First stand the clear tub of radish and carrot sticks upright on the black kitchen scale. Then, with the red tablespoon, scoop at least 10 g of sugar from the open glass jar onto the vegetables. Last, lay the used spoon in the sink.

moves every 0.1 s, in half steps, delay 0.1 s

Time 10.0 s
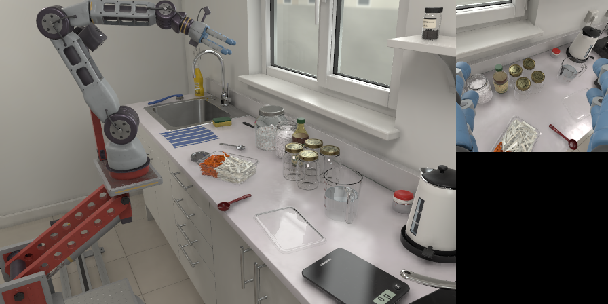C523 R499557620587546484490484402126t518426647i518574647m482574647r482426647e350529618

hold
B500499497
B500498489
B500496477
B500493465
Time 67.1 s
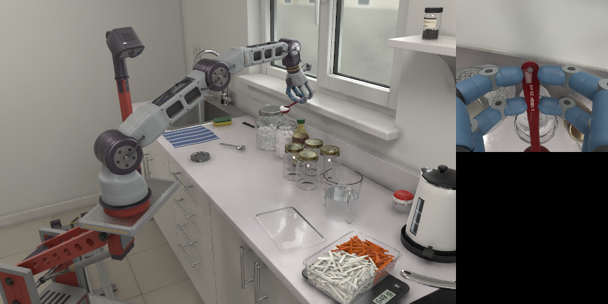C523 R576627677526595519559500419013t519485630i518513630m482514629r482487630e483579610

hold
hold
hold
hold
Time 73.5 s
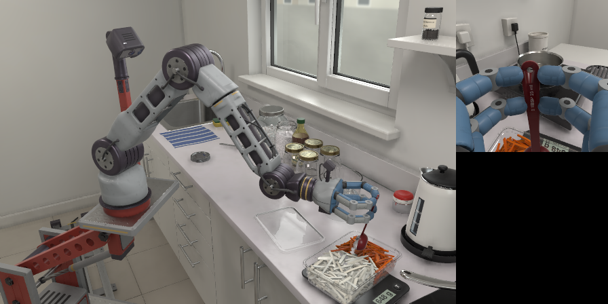C523 R581628455587499451451500413013t519485630i518513629m482514629r482487630e474555515

R482502520482500467500
R483502522481500465500
R483506522479498466500
R482506520480498468500
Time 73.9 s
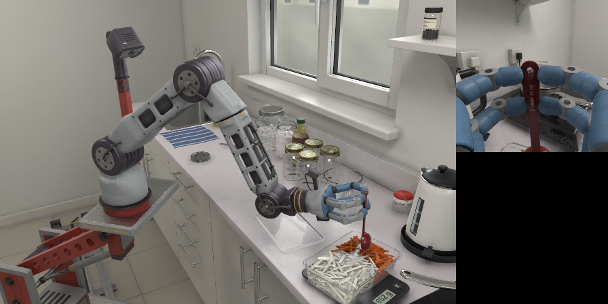C523 R577627460585476453452500413013t519485630i518513629m482514629r482487630e479561514

R484504519483498468500
R487502517485498472500
R490502511489500478500
R493502507493500485500
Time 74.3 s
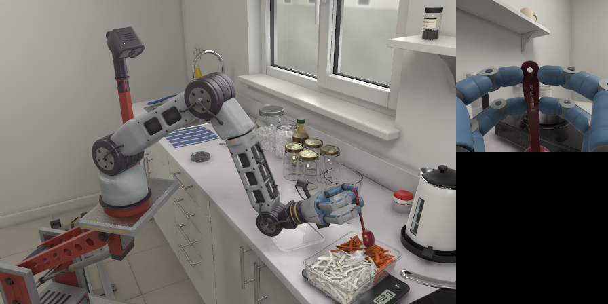C523 R574627464577452458453500412013t519485630i518513629m482514629r482487630e487573510

R496500505495500491500
hold
R500500500
hold
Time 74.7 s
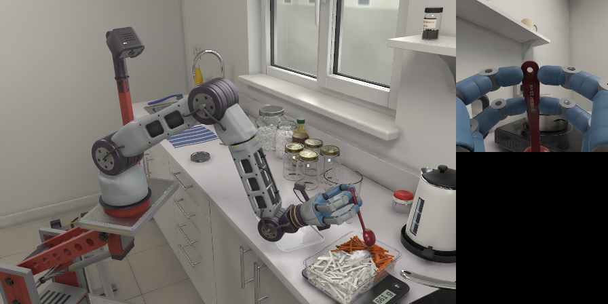C523 R573627464576448460453500412013t519485630i518513629m482514629r482487630e488575510

hold
hold
hold
hold
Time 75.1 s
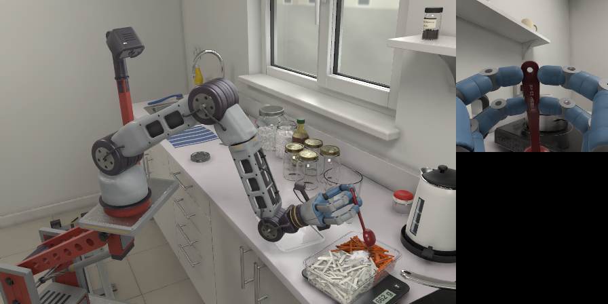C523 R573627464576448460453500412013t519485630i518513629m482514629r482487630e488575510

hold
hold
hold
R505498497504500507500
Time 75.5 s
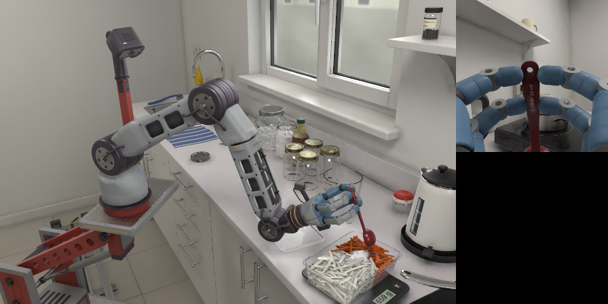C523 R573627464576448460453500412013t519485630i518513629m482514629r482487630e488575510

R512496493508500514500
R516494488515500524500
R523496484519500535500
R527490479525500545500
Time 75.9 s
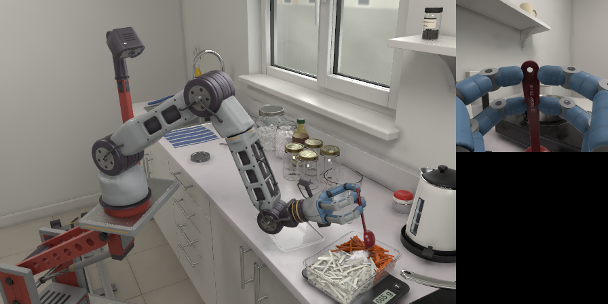C523 R577627462583465455453500412013t519485630i518513629m482514629r482487630e483567512

R534490475530500552500
R535488474530500557500
R535490474531500558500
R530492477532502560500
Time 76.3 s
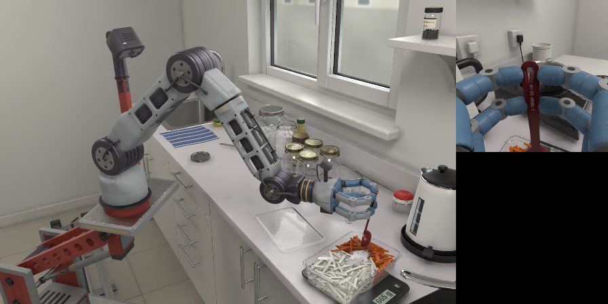C523 R584626456588508453452500412012t519485630i518513629m482514629r482487630e473552517

R525498480532502560500
R512506485534500559500
R500514488534502559500
R490516495534502559500
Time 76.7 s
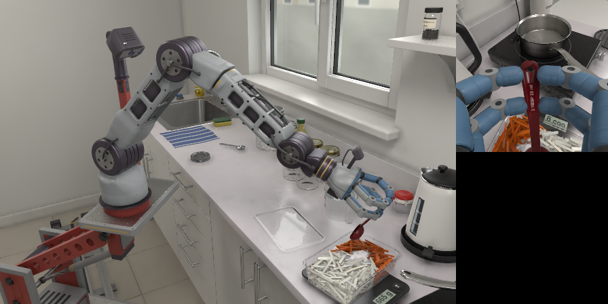C523 R587628453577548458452500413012t519485630i518513629m482514629r482487630e469548519

R486520508533500557500
R468518536530496552500
R454518566524494544500
R441512592516492530500
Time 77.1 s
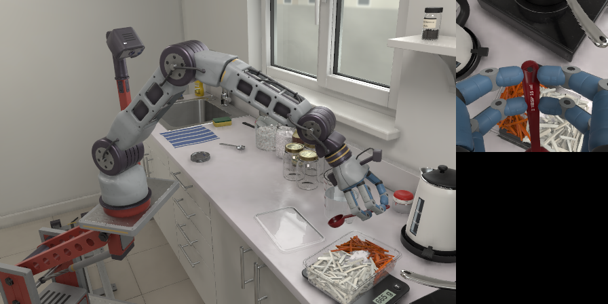C523 R582633458552581472452501412012t519485630i518513629m482514629r482487630e471551518

R435512608509490518500
R432510614504488510500
R433510616502488508500
R433510616505486509500
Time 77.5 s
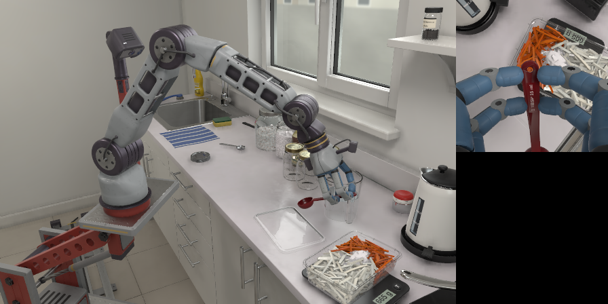C523 R566635483543588481460500408012t519485630i518513629m482514629r482487630e461539530

R433506616505486509500
R433508613504486510500
R434508615502484508500
R433508613502482508500
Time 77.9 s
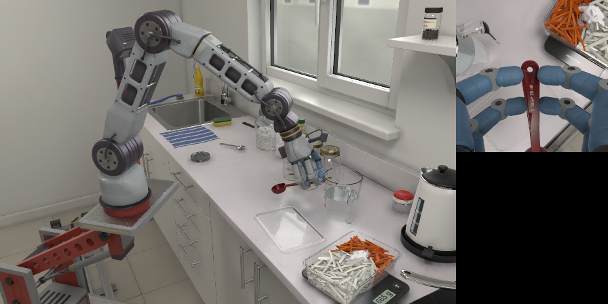C523 R554637505540590486468500405013t519485630i518513629m482514629r482487630e453532538

R433506613502482508500
R440508605504482510500
R448506591502482508500
R461506566503486505500
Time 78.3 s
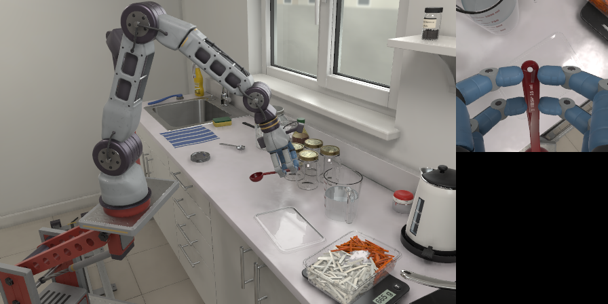C523 R539638530537593493482499402013t519485630i518513629m482514629r482487630e440526548

R473502544502492503500
R489502523502496503500
hold
hold
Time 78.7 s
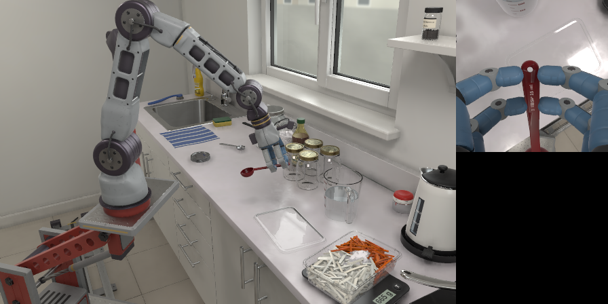C523 R535638536535593495486500401013t519485630i518513629m482514629r482487630e437525550

hold
hold
B500500504
B499501511
B498502519
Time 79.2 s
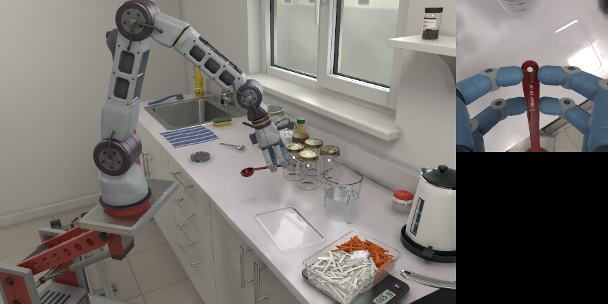C523 R536639536535593496487500401013t519485630i518513629m482514629r482487630e437525550

B498503527
B497503535
B496504542
B496505548
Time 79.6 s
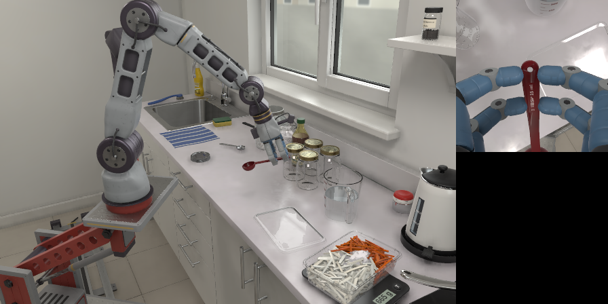C523 R537639555536593499496500400013t519485630i518513629m482514629r482487630e438525562

B496506555
B495507561
B494508567
B495509572
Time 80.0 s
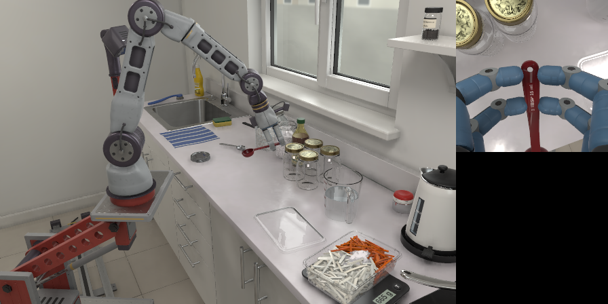C523 R537639591535593504512500401013t519485630i518513629m482514629r482487630e438525582

B495510576
Rt500508495i500486491 B495511579
B496512582
B496512584
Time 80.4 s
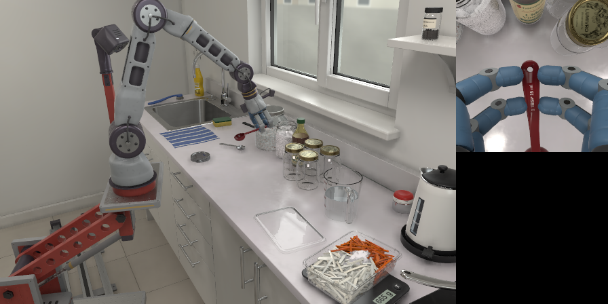C523 R529638632534593511531500405013t519485630i518513629m482514629r482487630e434525601

B496513585
B498513586
B499513586
B499513585
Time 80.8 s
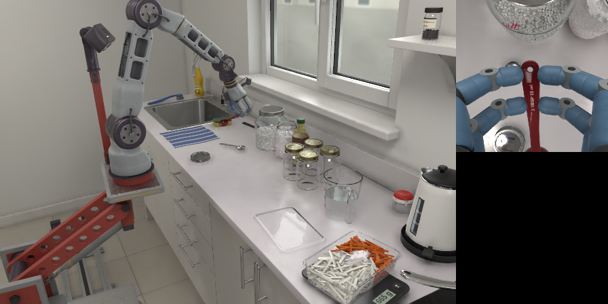C523 R508639682530594519554500416013t519485630i518513629m482514629r482487630e424525629

B500513583
B501512581
B501511577
B502511573
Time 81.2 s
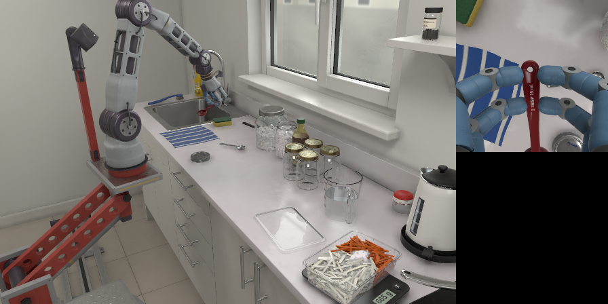C523 R473639730524594526575500433013t519485630i518513629m482514629r482487630e405525658

B503510569
B503509564
B502507558
B502506552
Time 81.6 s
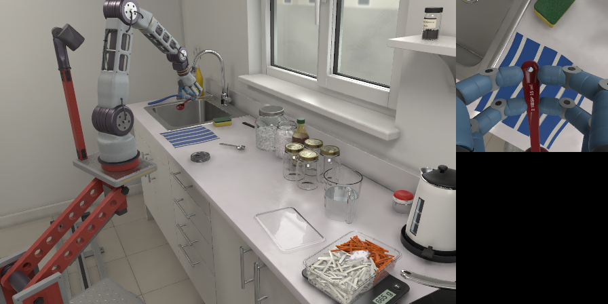C523 R445638755519593530585500448013t519485630i518513629m482514629r482487630e393525671

B503505546
B503505538
B502504530
B501502523
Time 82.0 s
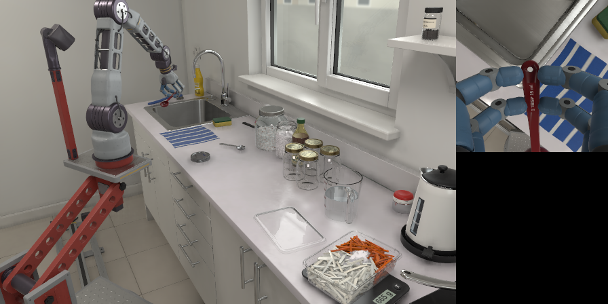C523 R419639773514593533592500461013t519485630i518513629m482514629r482487630e379525682

B501501515
B500501507
hold
hold
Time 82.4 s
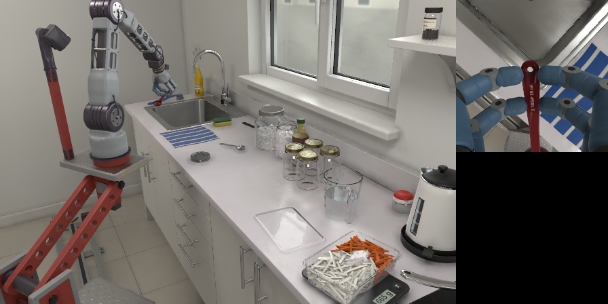C523 R412639776512593533593500464013t519485630i518513629m482514629r482487630e377525683

hold
hold
hold
R507508515
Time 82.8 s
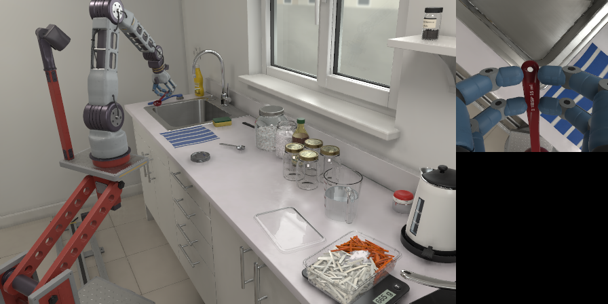C523 R412639776512593533593500464013t519485630i518513629m482514629r482487630e377525683

R515516536
R525528560
R531534575
R538542585
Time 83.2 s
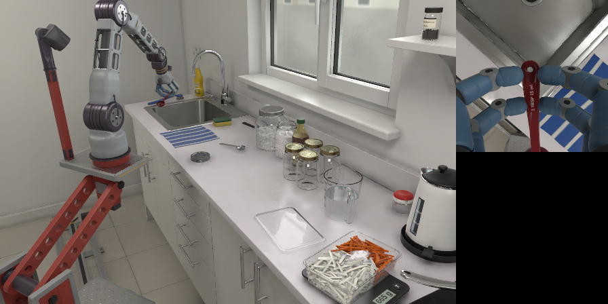C523 R417644787512594533593500464013t519485630i518513629m482514629r482487630e381530695

R538542589
R538544589502502499500
R537548588500502500500
R535556584
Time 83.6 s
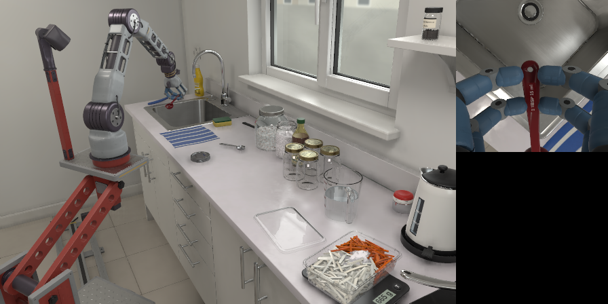C523 R425653806512594532593500464013t519485630i518513629m482514629r482487630e388541713

R534566578496500500500
R529576567494500501500
R524586558492500502500
R518594545490500504500
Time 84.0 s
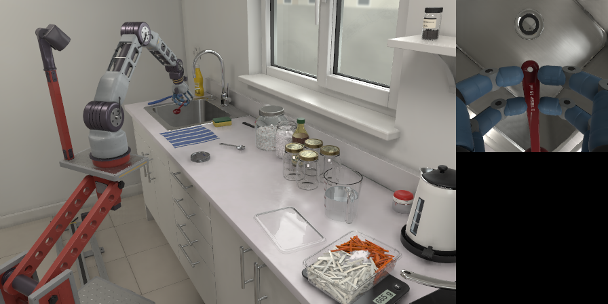C523 R430667819511595529593500464013t519485630i518513629m482514629r482487630e394553725

R514600534489500505500
R509604523487500506500
R506606513487500506500
R504604510487500506500
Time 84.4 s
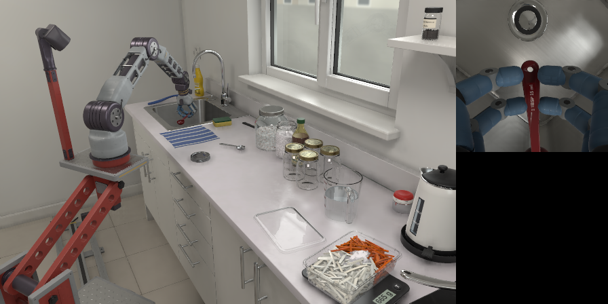C523 R433691826507598518593500464013t519485630i518513629m482514629r482487630e400577741

R502602508487500506500
R501596506489500505500
R502590503490500504500
R501582502494500501500
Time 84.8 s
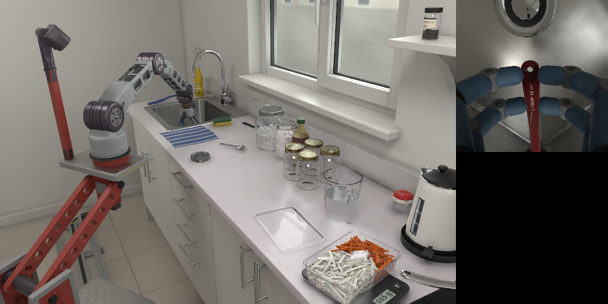C523 R433709827504599510593500464013t519485630i518513629m482514629r482487630e402591747

R501576502494500501500
R500560500
R500544500498500501500
R500522500
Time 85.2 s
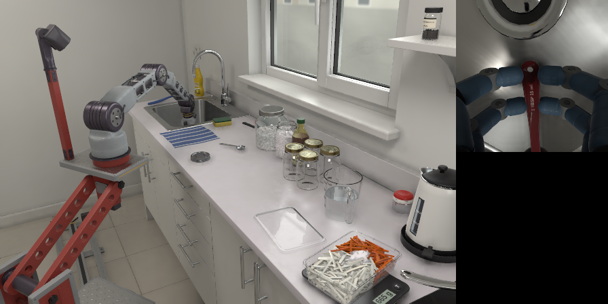C523 R434724827503600506593500464013t519485630i518513629m482514629r482487630e403605751

hold
Ri500486492m500489494r500515491
hold
hold
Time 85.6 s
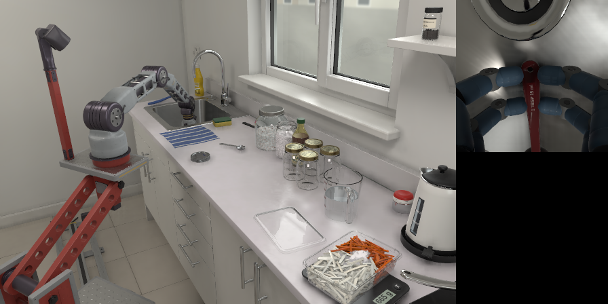C523 R434725827503600506593500464013t519485630i518513630m482514629r482487630e404608751

R500504500
R500510500
R500514500
R500512500
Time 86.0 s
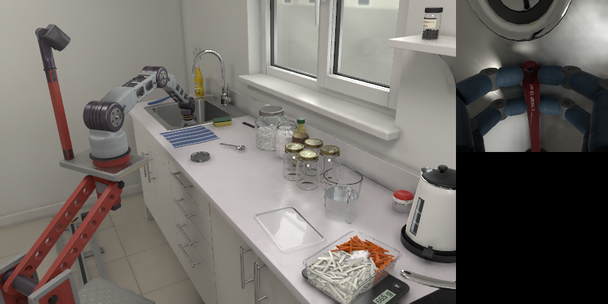C523 R434727827503600506593500464013t519485630i518513630m482514629r482487630e404609751

R500510500
R500510500
R500500500
hold
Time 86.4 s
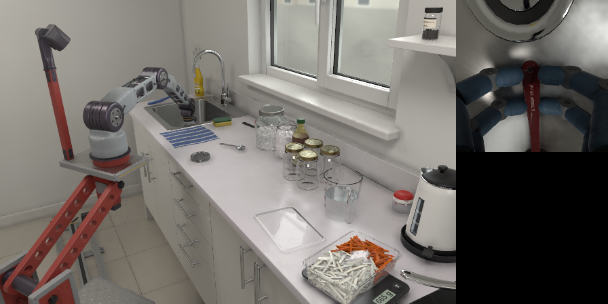C523 R434728827503600507593500464013t519485629i518514630m482514629r482487630e404610751

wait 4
Rt500505498i500491496m500493497r500509496
Rt500501500i500498500m500498500r500502500
Rt500499500i500501500m500500499r500500499
Rm500500499r500500499
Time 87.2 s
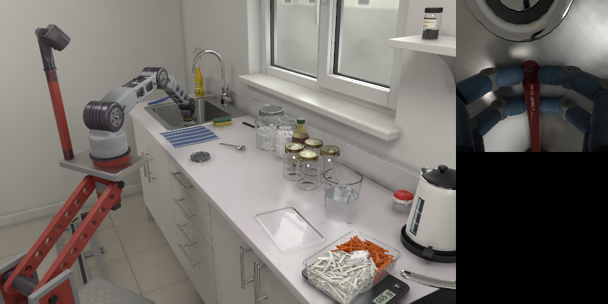C523 R434728827503600507593500464013t519485630i518514630m482515630r482487630e404610751

Rt500498500i500502500m500500499r500500499
Rt500498500i500502500m500501500r500499500
Rt500496500i500504500m500504500r500496500
Rt500493500i500508500m500509500r500490500
Rm500508501r500490501
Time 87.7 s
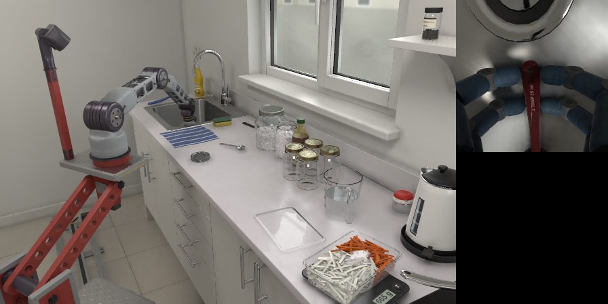C523 R434728827503600506593500464018t519482630i518516630m482517630r482484630e404610751

Rt500497501i500505501m500505501r500493501
Rt500499501r500496501
hold
R500494500i500501500
R500478500
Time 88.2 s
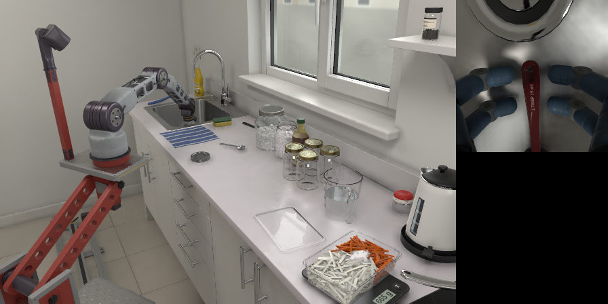C523 R434728827503600506593500464031t519476631i518523631m482524630r482475630e404610751

R501458497r500500501
R499440494502502499500r500501500
R496426490503502498500
R492414484508500498500
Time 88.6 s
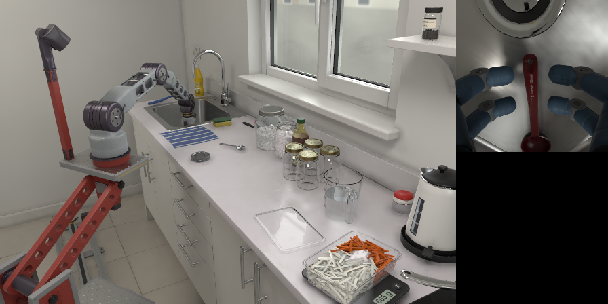C523 R434720826503600507593500463032t519476631i518524631m482524631r482475631e403603750

R489408474511500495500r500501500
R487402468513500494500
R485402464513500494500
R485402460513500494500
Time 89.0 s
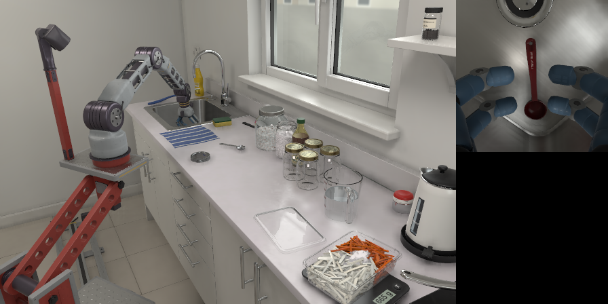C523 R432701822506599515593500463032t519476631i518524631m482524631r482476631e400581743

R482404455514500496500
R481406450514500496500
R480408449515500493500
R478410445515500493500
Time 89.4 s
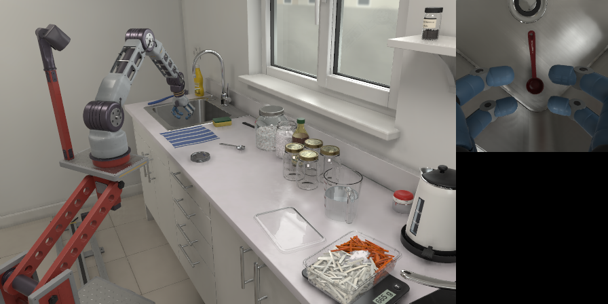C523 R428680812510596525593500463032t519476631i518524631m482524631r482476631e395559730

R477416444513500494500
R479422447511500495500
R483434457510500496500
R487450468508500498500
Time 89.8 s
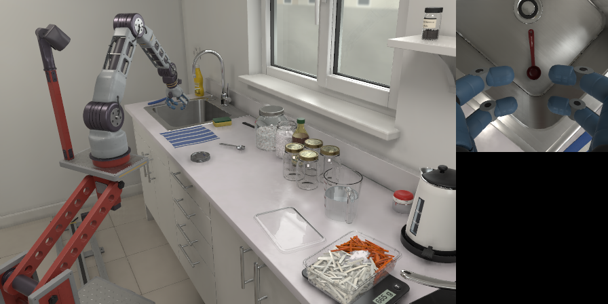C523 R423660800515592536593500463032t519476631i518524631m482524631r482476631e387539710

R492470479
R496486490502500499500
hold
hold
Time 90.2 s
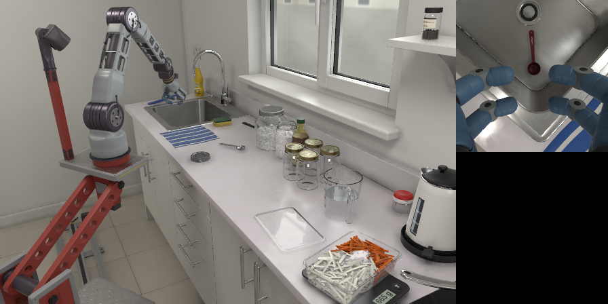C523 R422655796516591539593500463032t519476631i518524631m482524631r482476631e386536706

hold
hold
hold
hold
